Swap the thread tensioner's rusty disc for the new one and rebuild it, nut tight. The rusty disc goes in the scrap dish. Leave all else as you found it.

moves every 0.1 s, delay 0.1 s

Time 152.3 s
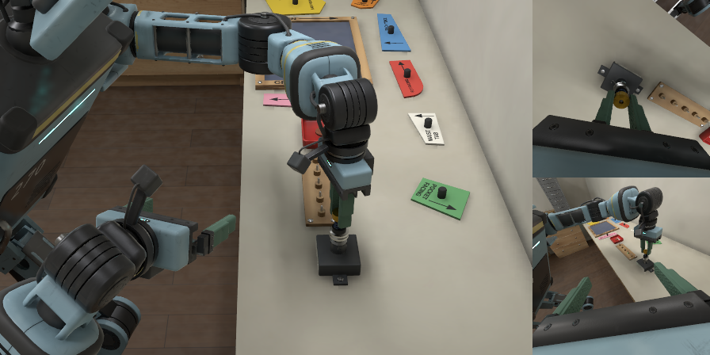C536 R473652441538535586592494461110e401689386 L529694490500600500471500596025e498649560

hold
L500500500500502500500
L500500500500511500500
L500500500500519500500
L500500500500515501500
hold
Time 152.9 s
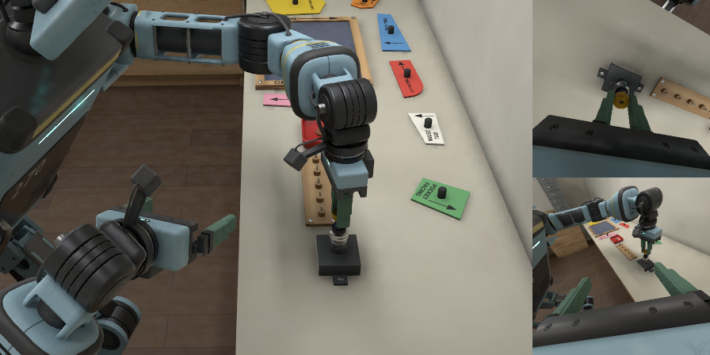C536 R473652441538535586592494461110e401689386 L529694490500600500485500599025e498649560

hold
hold
L500500500500511500500
L500500500500520500500
L500500500500516500500
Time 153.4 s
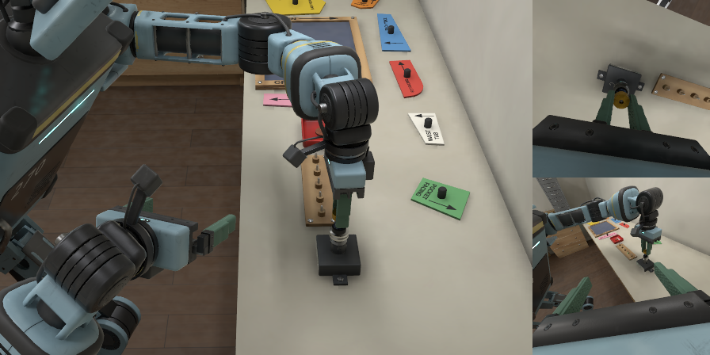C536 R473652441538535586592494461110e401689386 L529694490500600500495500600025e497649560

hold
hold
L500500500500501500540
L500500500500501500540
L500500500500500500540
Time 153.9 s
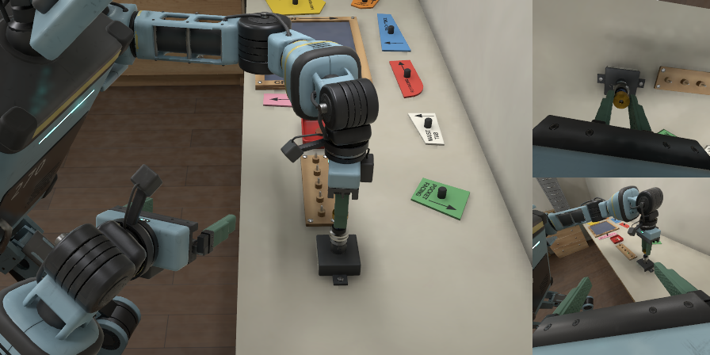C536 R473652441538535586592494461110e401689386 L529694490500600500509500600033e497649560

L500500500500500500540
L500500500500500500540
L500500500500500500534
hold
hold
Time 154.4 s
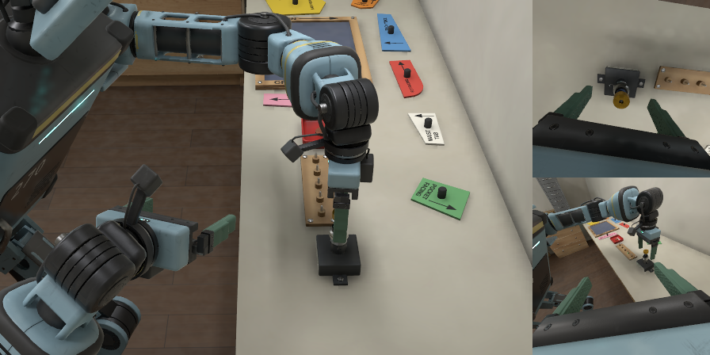C536 R473652441538535586592494461110e401689386 L529694490500600500509500600105e497649560

hold
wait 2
L500497500
L500492500
L500486500
L500482500
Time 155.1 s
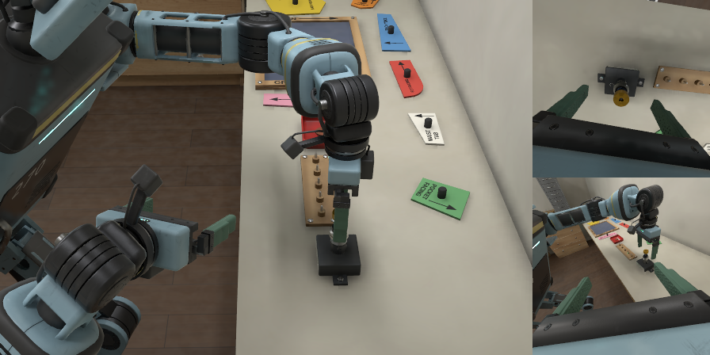C536 R473652441538535586592494461110e401689386 L529692490500600500509500600110e497648560

L499479501500496500500
L498477503500490500500
L496479507500477500500
L494483511500466500500
L492488512500460500500
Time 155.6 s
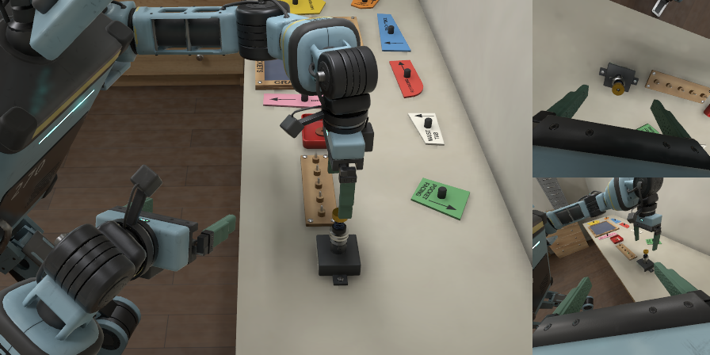C536 R473652441538535586592494461110e401689386 L528681492500600500485500599110e497643560

L491492512500458500500
L492494512498458501500
L492494512495458501500
L492495511492458502500
L492495510490459502500
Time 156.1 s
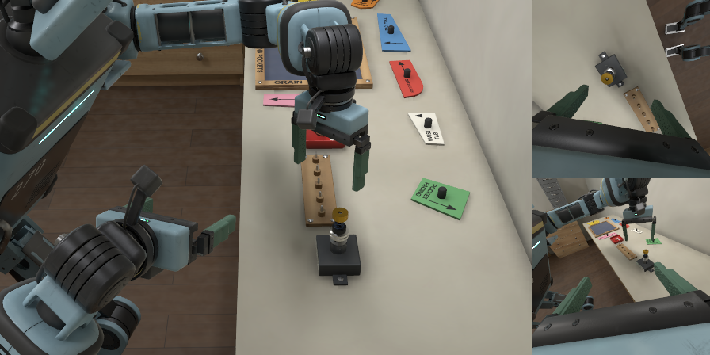C536 R473652441538535586592494461110e401689386 L523677499500600494421504561110e498642570

L493494508487460502500e499503533
L494494508485460501500
L494494508483461501500
L495494507482462501500
L496494507483464501500
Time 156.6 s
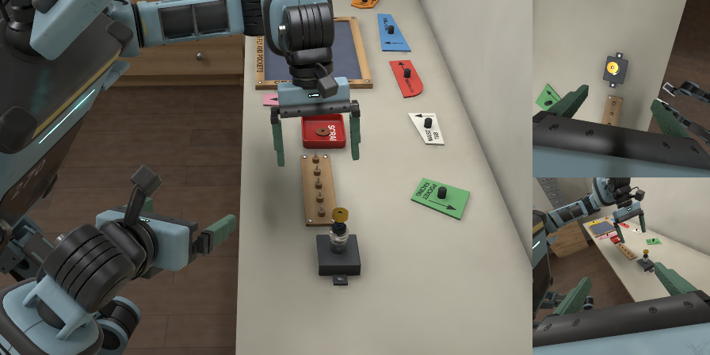C536 R473652441538535586592494461110e401689386 L520674503511595471401508490110e498645588

L497494507484468500500
L497496505488476500500
L498497504492483500500
L500499502496491500500
hold
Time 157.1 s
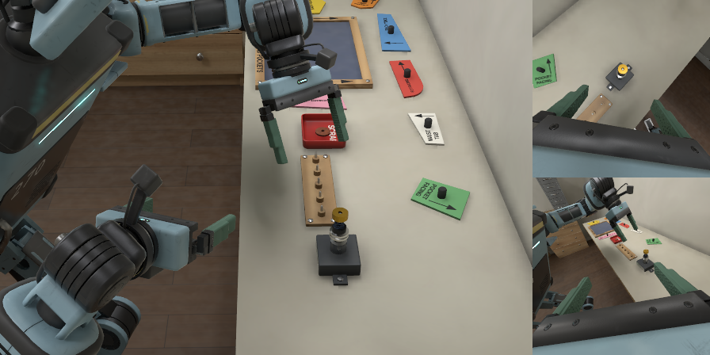C536 R473652441538535586592494461110e401689386 L519671506528587458416501445110e495648601

hold
hold
hold
hold
hold
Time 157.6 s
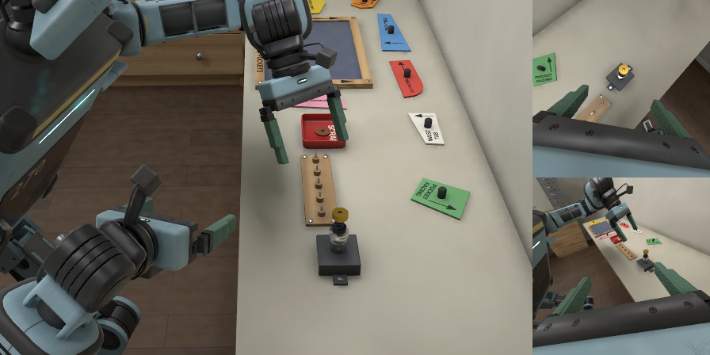C536 R473652441538535586592494461110e401689386 L519671506528587458417500445110e495649601

hold
hold
hold
hold
hold
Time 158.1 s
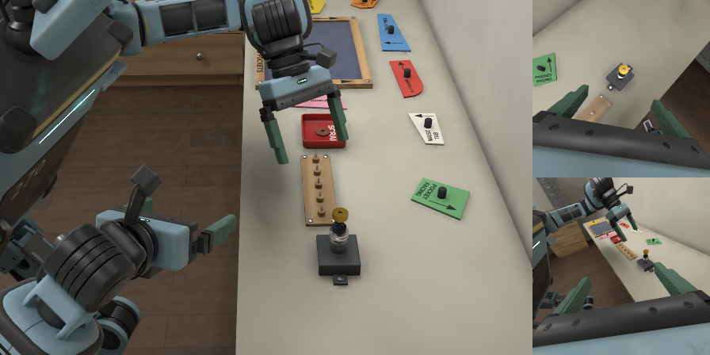C536 R473652441538535586592494461110e401689386 L519671506528587458417500445110e495649601

done
